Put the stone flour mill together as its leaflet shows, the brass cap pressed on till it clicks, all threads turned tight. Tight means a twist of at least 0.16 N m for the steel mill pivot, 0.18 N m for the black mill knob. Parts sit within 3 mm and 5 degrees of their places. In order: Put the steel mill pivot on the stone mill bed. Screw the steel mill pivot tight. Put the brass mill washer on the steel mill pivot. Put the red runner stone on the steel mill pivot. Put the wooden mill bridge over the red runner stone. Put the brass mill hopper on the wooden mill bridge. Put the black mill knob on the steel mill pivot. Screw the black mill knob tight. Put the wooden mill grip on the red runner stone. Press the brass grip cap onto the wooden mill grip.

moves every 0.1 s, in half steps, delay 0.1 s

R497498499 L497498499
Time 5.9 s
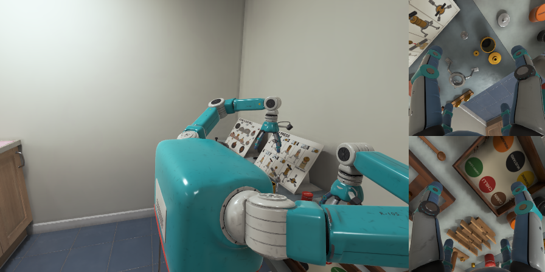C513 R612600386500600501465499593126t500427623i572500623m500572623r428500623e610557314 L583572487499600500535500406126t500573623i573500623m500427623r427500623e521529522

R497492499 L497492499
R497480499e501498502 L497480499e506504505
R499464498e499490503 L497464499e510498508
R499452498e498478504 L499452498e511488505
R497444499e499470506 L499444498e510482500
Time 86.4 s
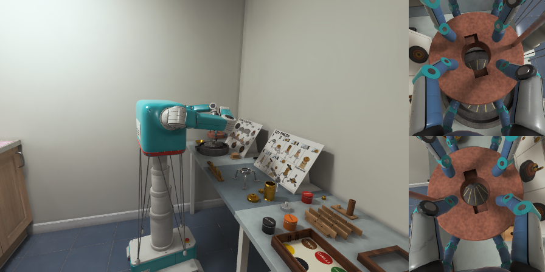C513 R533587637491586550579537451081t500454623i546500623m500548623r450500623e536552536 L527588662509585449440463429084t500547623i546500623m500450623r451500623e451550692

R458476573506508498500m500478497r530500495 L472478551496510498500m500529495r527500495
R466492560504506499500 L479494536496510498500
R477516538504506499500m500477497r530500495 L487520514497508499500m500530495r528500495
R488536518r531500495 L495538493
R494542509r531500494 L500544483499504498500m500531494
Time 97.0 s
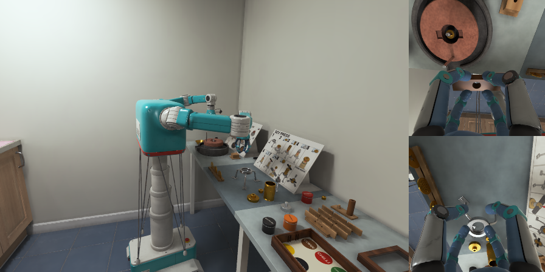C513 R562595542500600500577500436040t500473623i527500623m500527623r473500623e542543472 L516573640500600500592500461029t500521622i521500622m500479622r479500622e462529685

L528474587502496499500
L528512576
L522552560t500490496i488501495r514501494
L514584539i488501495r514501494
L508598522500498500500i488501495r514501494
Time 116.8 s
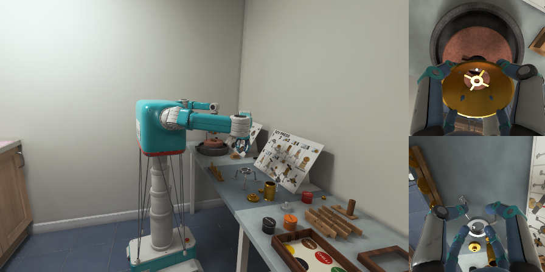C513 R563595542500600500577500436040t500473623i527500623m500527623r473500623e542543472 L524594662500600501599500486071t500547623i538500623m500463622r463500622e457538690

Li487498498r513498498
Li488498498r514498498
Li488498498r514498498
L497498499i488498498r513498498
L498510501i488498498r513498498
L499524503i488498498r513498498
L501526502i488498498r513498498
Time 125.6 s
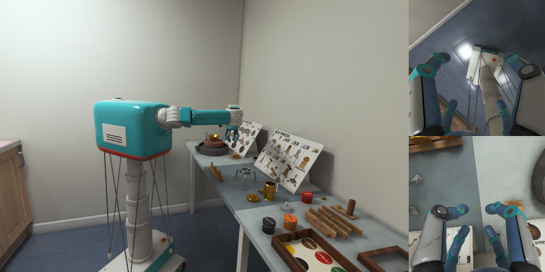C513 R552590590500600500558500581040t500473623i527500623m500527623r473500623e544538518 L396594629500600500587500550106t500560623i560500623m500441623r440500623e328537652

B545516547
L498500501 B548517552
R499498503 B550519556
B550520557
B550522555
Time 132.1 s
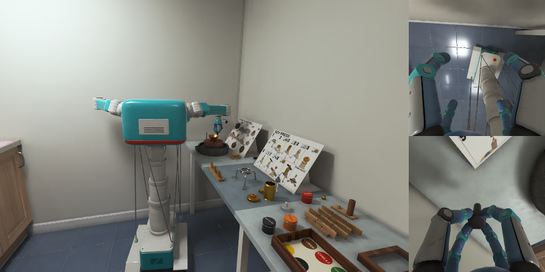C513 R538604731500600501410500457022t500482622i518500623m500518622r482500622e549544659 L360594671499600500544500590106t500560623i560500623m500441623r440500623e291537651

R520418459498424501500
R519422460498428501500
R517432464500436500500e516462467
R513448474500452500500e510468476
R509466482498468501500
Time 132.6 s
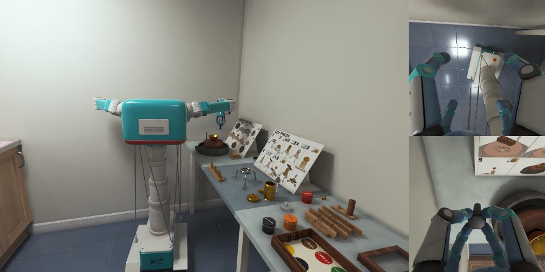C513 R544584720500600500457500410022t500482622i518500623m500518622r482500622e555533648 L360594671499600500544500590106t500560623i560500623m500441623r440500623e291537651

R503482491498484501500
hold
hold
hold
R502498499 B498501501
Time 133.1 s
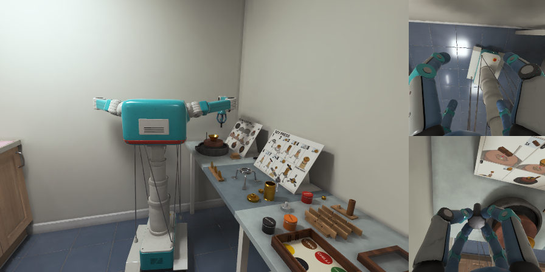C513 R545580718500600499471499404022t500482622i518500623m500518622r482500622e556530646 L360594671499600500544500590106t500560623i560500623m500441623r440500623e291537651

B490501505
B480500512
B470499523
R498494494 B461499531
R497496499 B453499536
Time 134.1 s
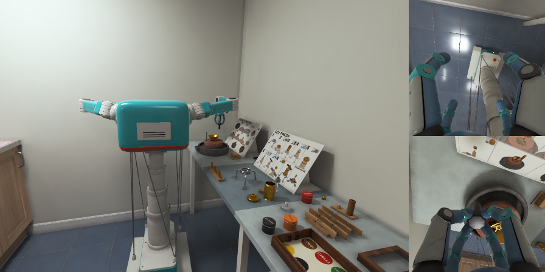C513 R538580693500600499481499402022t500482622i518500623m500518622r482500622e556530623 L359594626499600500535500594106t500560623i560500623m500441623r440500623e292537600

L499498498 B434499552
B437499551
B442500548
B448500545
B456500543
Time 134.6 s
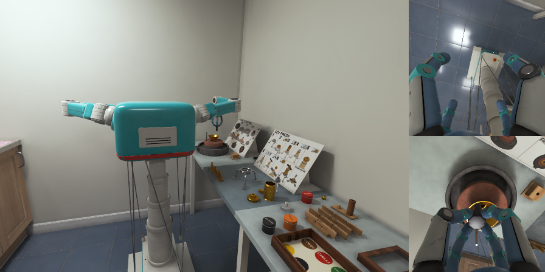C513 R531579672500600499492499400022t500482622i518500623m500518622r482500622e557530605 L361594585499600501523500597106t500560623i560500623m500441623r440500623e298537551

B465501538
B475501531
B486502526
hold
R501500502 L501500504
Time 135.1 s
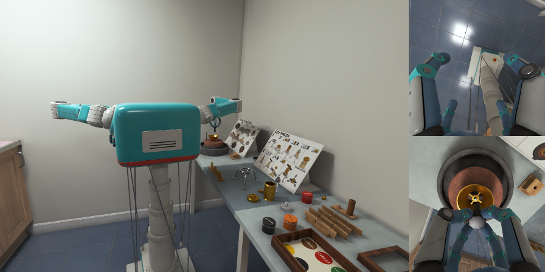C513 R525579663500600500500500400022t500482622i518500623m500518622r482500622e557530599 L363594563499600501516500599106t500560623i560500623m500441623r440500623e302537525

hold
hold
hold
hold
L498498501
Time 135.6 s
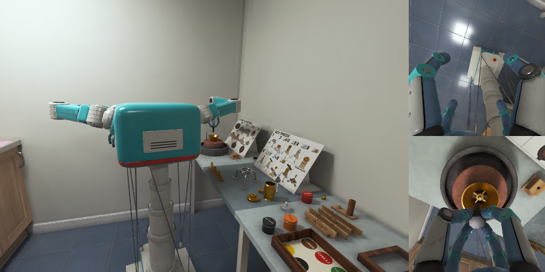C513 R523580665500600499502499400022t500482622i518500623m500518622r482500622e556530600 L362594562499600500514500599106t500560623i560500623m500441623r440500623e302537523

hold
hold
R505506489500490500500 B500500500
R509518484500482500500
R509526484500482500500
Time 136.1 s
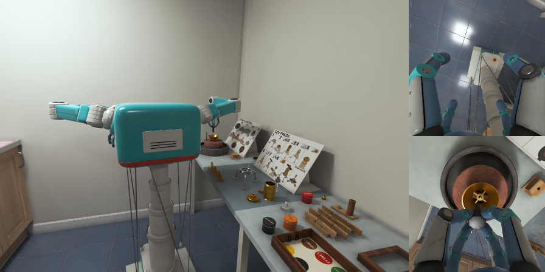C513 R523581664500600499505499400022t500482622i518500623m500518622r482500622e556530600 L362594562499600500514500599106t500560623i560500623m500441623r440500623e302537522

R505528489500486500500
R502518496
hold
hold
hold
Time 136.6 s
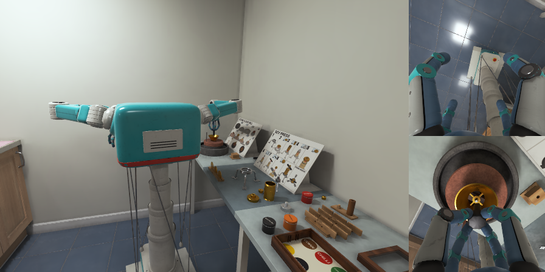C513 R524586663500600499515499401022t500482622i518500623m500518622r482500622e558531598 L362594562499600500514500599106t500560623i560500623m500441623r440500623e302537522

R499512498
R498524501
R500526500
R500518500
R499510498
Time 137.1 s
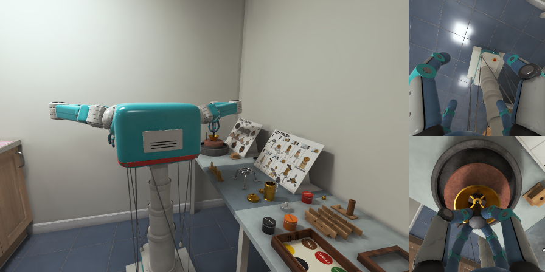C513 R524591663500600499515499401022t500482622i518500623m500518622r482500622e558533599 L362594562499600500514500599106t500560623i560500623m500441623r440500623e302537522

R501506497
R501504497
R501502497
R501504497
R501506497
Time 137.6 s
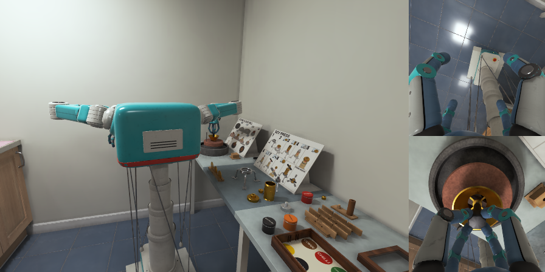C513 R524593663500600499515499401022t500482622i518500623m500518622r482500622e558534599 L362594562499600500514500599106t500560623i560500623m500441623r440500623e302537522

R499504498
R497500499
hold
hold
R499500498500528500500
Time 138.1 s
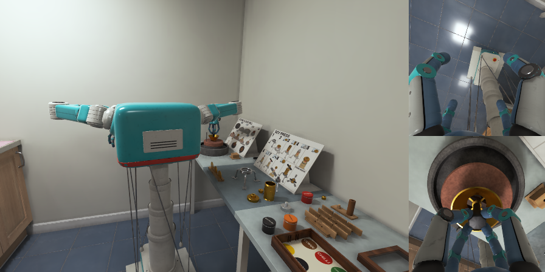C513 R524594662500600499515499401022t500483622i518500623m500518622r482500622e558534599 L362594562499600500514500599106t500560623i560500623m500441623r440500623e302537522

R499500498500558500500
R499500498500586500500
R499500498500604500500
R499500498500612500500
R499500498500614500500e498492501
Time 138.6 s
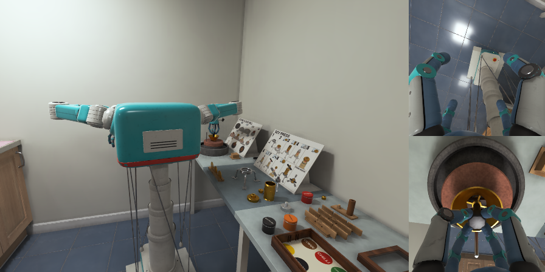C513 R524594662500600500457499410022t500482622i518500623m500518622r482500622e558534599 L362594562499600500514500599106t500560623i560500623m500441623r440500623e302537522

R499500498500616500500
R499500498500614500500
R499500498500614500500
R499500498500614500500t500515492i478501488m500479489r521501489
R499500498500614500500
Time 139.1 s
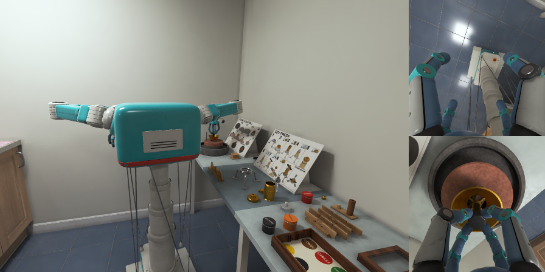C513 R524594662499600500400499493022t500482622i518500623m500518622r482500622e558533598 L362594562499600500514500599106t500560623i560500623m500441623r440500623e302537522

R499500498500614500500
R499500498500614500500
R499500498500614500500
R499500498500614500500e498496501
R500500500500614500500
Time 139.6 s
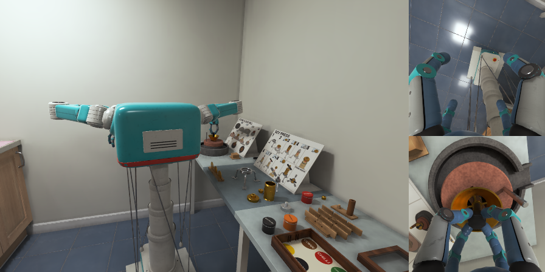C513 R524594662500600501445499584022t500482622i518500623m500518622r482500622e558533598 L362594562499600500514500599106t500560623i560500623m500441623r440500623e302537522

R500500500502614499500
R499500498502614499500i478501488r521501489
R500500500500614500500i478501488r521501489
R500500500500614500500i478501488r521501489e498498501
R500500500502612499500i478501488r521501489
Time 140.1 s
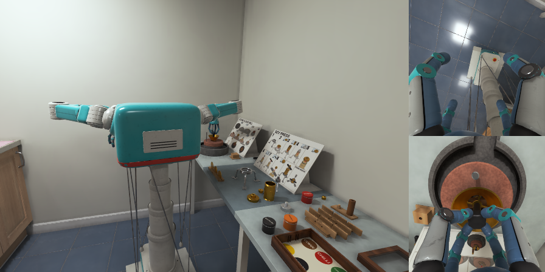C513 R524594662501600500546500589022t500482622i518500623m500518622r482500623e558533598 L362594562499600500514500599106t500560623i560500623m500441623r440500623e302537522

R500500500502614499500i478501488r521501489
R500500500502614499500i478501488r521501489
R500500500502614499500i478501488r521501489
R500500500500612500500i478501488r521501489e497494502
R502498499500610500500i478501488r521502489
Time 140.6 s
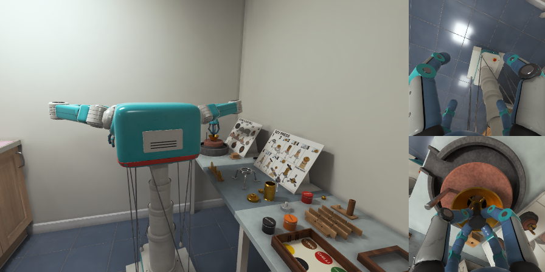C513 R524594662501600500600499503022t500483622i518500623m500518623r482500623e558532599 L362594562499600500514500599106t500560623i560500623m500441623r440500623e302537522

R499496498502596499500i478502488r521502489
R499494498502574499500i478502488r521502489
R501492497500542500500i478502488r521502489
Ri478502488r521502489
Ri478502488r521502489
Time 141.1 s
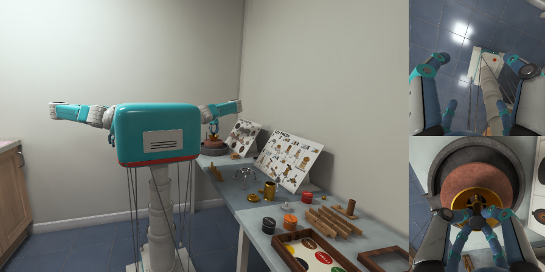C513 R524594662500600499575499434022t500483622i518500623m500518623r482500623e557531599 L362594562499600500514500599106t500560623i560500623m500441623r440500623e302537522

Ri478502488r521502489
Rt500512494i483501491m500483492r516501492
R499494498500502500500t500504499i494501498m500494498r506501498
Rt500499500i501500500m500501500r499500500
R499494498502502499500t500498500i502500500m500502500r498500500
R501496497502498499500t500497499i503500499m500503499r497500499
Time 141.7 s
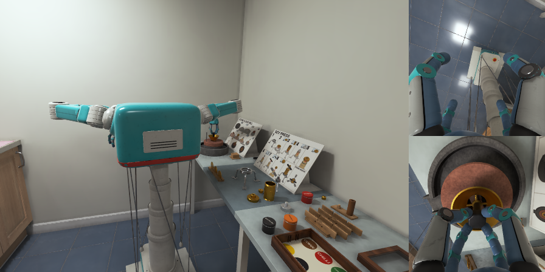C513 R524594662500600499574499432026t500481623i520500623m500520624r481500623e557531599 L362594562499600500514500599106t500560623i560500623m500441623r440500623e302537522

R501496497500472500500t500496499i503500499m500504499r496500499
R502498499498440501500t500496500i505500500m500504500r495500500
R502498499498414501500t500496501
R502498499500398500500r497500501
R501498497500392500500m500501500
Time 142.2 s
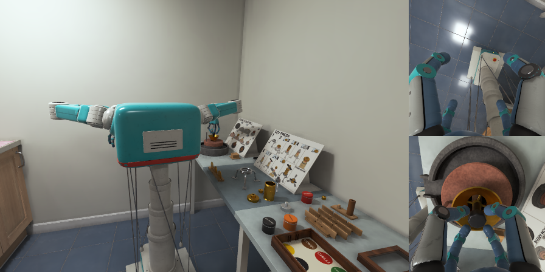C513 R524594662501600500597499475035t500476623i525500623m500524623r476500623e558532599 L362594562499600500514500599106t500560623i560500623m500441623r440500623e302537522

R501498497498390501500m500501500
R499498498498388501500e498494501
R500498500500388500500
R500496500501390502500
R501500497498388501500
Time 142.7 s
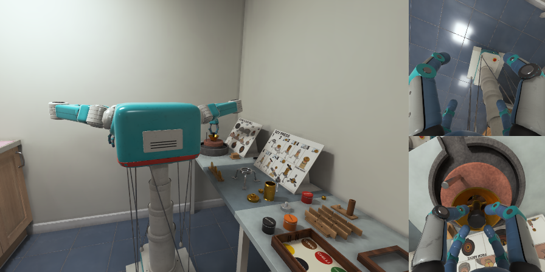C513 R524594662501600501571499571037t500475623i526500623m500525623r475500623e558531599 L362594562499600500514500599106t500560623i560500623m500441623r440500623e302537522

R501500497498388501500
R500498500498390501500
R502496499500390500500
R502498499500388500500
R502498499498388501500
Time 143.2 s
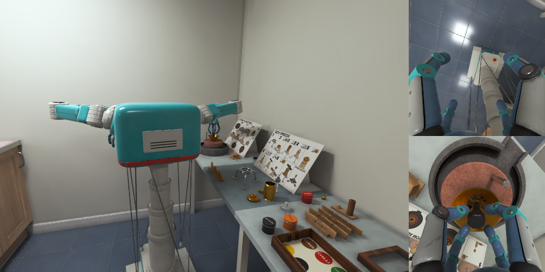C513 R524594662500600501474499597037t500475623i526500623m500525623r475500623e558532598 L362594562499600500514500599106t500560623i560500623m500441623r440500623e302537522

R501498497498390501500
R501498497501390502500e500494500
R502498499501388502500
R500496500500388500500
R499498498500390500500
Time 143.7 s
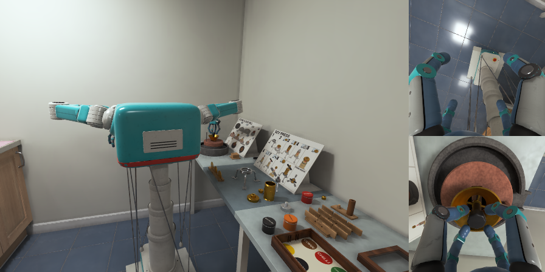C513 R524594662499600501404499527037t500475623i526500623m500525623r475500623e558532598 L362594562499600500514500599106t500560623i560500623m500441623r440500623e302537522

R499498498498390501500
R502498499498390501500
R502498499500390500500
R502498499500388500500
R501498497500388500500e500500500
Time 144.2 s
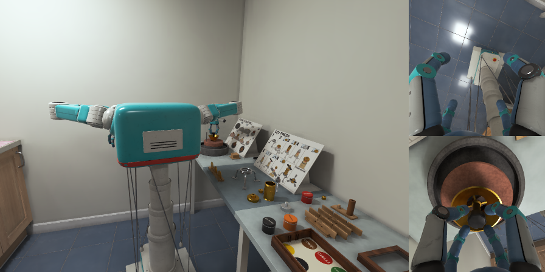C513 R524594662499600499428499430037t500475623i526500623m500525623r475500623e558534598 L362594562499600500514500599106t500560623i560500623m500441623r440500623e302537522

R500498500500392500500
R500496500500408500500
R501498497498428501500t500504500i496500500m500496500r505500500
R501498497499460503500t500510500i490500500m500490500
Rt500505500m500495500r506500500
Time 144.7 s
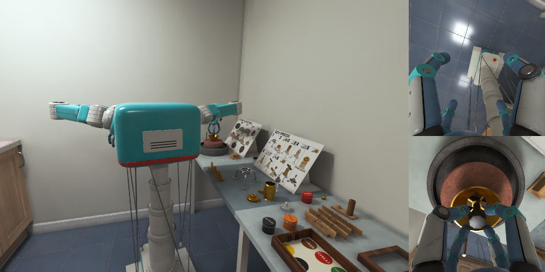C513 R524594662500600499503499400033t500477623i524500623m500524623r476500623e558534599 L362594562499600500514500599106t500560623i560500623m500441623r440500623e302537522

R502498499502502499500t500505500i495500500m500495500r506500500
R499498498502508499500t500500499i500500499m500499500r506500500
R499498498500528500500t500505498i493500497m500493497r505500497
R502498499500552500500t500511495i483500492m500485493r512500493
R502498499500580500500t500513494i480500490m500483491r514500492e498492501
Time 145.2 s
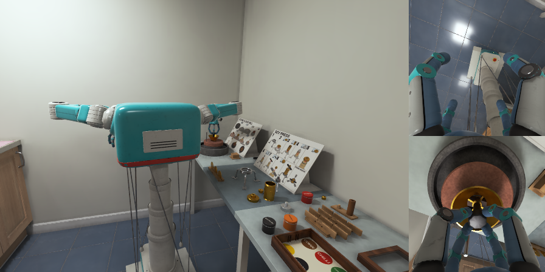C513 R524594662500600499490499401025t500481623i520500624m500519623r482500623e558534599 L362594562499600500514500599106t500560623i560500623m500441623r440500623e302537522

R501496497500600500500i481500491
R501496497500608500500
R501496497500612500500
R501496497502612499500i482500492
R499496498502612499500t500512494i481500491m501483492r515500493
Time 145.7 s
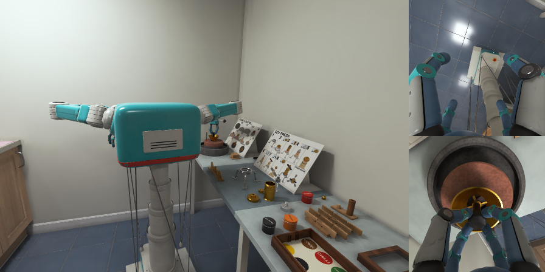C513 R524594662499600500413499451023t500482623i519500623m500518623r482500622e558533598 L362594562499600500514500599106t500560623i560500623m500441623r440500623e302537522

R499496498500610500500t500514493i479500489m501481490r517500491
R499496498500610500500t500512494i481500491m501483492r515500493
R499496498500612500500t500514493i479500489m501481490r517500491e501492497
R499496498502612499500t500515492i477500488m501479489r519500490
R499496498502612499500t500516492i476500487m501478488r520500489
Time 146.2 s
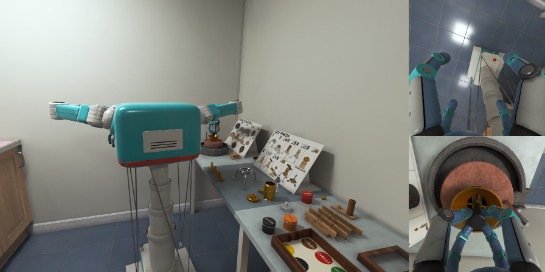C513 R524594662499600500414499550023t500482623i519500623m500518623r482500622e558533598 L362594562499600500514500599106t500560623i560500623m500441623r440500623e302537522

R499496498500610500500t500512495i483500492m501485493r514500494
R499496498500612500500t500513494i481500490m501483491r516500492
R499496498502612499500t500512494i483500491m501485492r514500493
R499498498502612499500i482500491m501483492r515500492
R499496498502612499500t500514493i480500489m501481490r517500491e498496501
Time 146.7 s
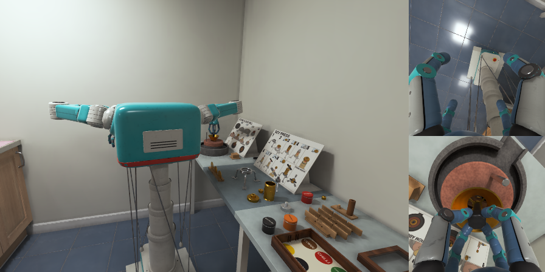C513 R524595662500600501500499600023t500482623i518500623m500518623r482500623e558533598 L362594562499600500514500599106t500560623i560500623m500441623r440500623e302537522

R499496498500610500500t500515492i478500488m501479489r519500490
R499496498500610500500t500514493i480500489m501481490r517500491
R499496498502612499500t500515492i478500488m501479489r519500490
R499496498502612499500t500516492i477500487m501478488r520500489
R500496500502610499500m501478488e498496501
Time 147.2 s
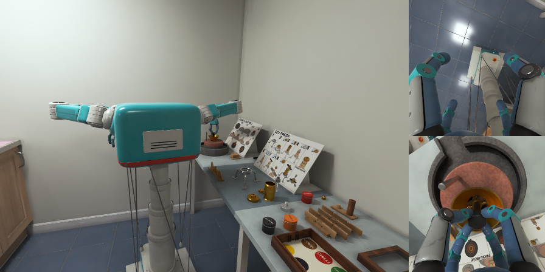C513 R524595662501600500586499550023t500482623i518500623m500518623r482500623e558532598 L362594562499600500514500599106t500560623i560500623m500441623r440500623e302537522

R500498500500610500500m501478488
R500496500502612499500
R500496500502610499500t500511495i483500492m501484493r514500494
R500496500500594500500m501484493
R501496497500572500500t500512494i482500491m501483492r515500493
